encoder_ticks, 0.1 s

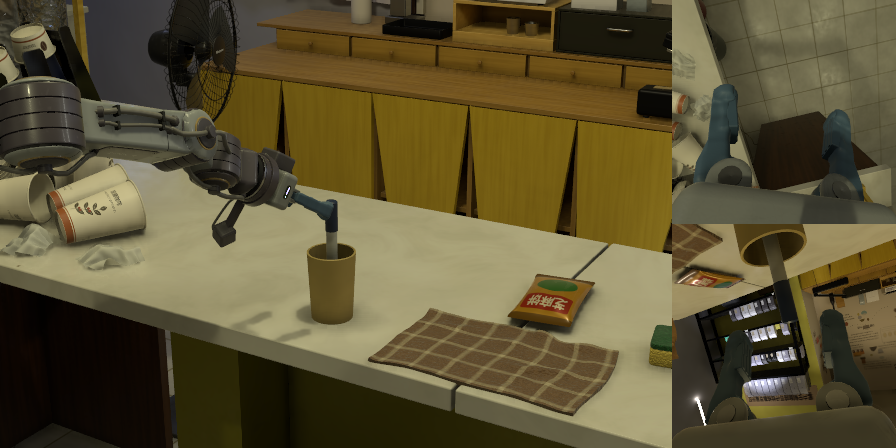R joints 122 65 35 76 15 7 119, 558 -512 188, 83 -18 -53, 23 97 2, 57. L joints 157 13 53 88 26 -77 85, 331 19 407, -15 -35 -92, -89 45 -3, 72. Torso joints 665. Camera -634 -1315 685, 79 50 -35, 53 -85 -1
3437,2784,2443,2912,2218,2124,3399,57,3834,2201,2652,3048,2342,1173,3011,72,665

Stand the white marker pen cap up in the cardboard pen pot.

3602,2886,2427,3045,2340,2170,3341,57,3834,2201,2652,3048,2342,1173,3011,72,665
